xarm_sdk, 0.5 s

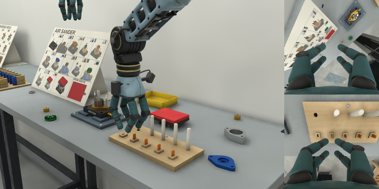R 257 -234 950, -1 0 -100, 1 -100 0, 14, tips 19 -15 131, 19 15 131, -19 15 131, -19 -15 131. L 373 190 1212, 0 0 -100, -76 -65 0, 28, tips 18 22 131, 19 -22 131, -19 -22 131, -19 22 131. Base. Camera -238 -785 1258, 67 68 -29, 71 -70 -1
right.set_servo_cartesian([256.9, -234.0, 950.4, -180.0, 0.4, 0.9])
right.set_gripper_position(106)
right.move_thumb(18.7, -14.8, 131.0)
right.move_index(18.6, 15.3, 130.8)
right.move_middle(-18.6, 14.8, 131.1)
right.move_ring(-18.6, -14.6, 131.1)
left.set_servo_cartesian([372.8, 190.0, 1211.7, -179.9, -0.1, -49.8])
left.set_gripper_position(215)
left.move_thumb(18.5, 22.3, 130.9)
left.move_index(18.6, -22.2, 131.4)
left.move_middle(-18.6, -22.5, 131.2)
left.move_ring(-18.6, 22.4, 131.2)
base.move(0.0, 0.0, 0.0)

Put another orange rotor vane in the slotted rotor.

right.set_servo_cartesian([256.3, -234.4, 945.2, -180.3, 0.0, 0.7])
right.set_gripper_position(103)
right.move_thumb(18.8, -14.0, 131.0)
right.move_index(18.6, 15.4, 130.8)
right.move_middle(-18.6, 14.9, 131.1)
right.move_ring(-18.6, -14.8, 131.1)
left.set_servo_cartesian([372.1, 189.8, 1211.9, -179.8, -0.1, -49.8])
left.set_gripper_position(216)
left.move_thumb(18.5, 21.7, 130.4)
left.move_index(18.6, -21.8, 130.8)
left.move_middle(-18.6, -22.6, 131.0)
left.move_ring(-18.6, 22.6, 131.0)
base.move(-0.1, 0.0, 0.0)
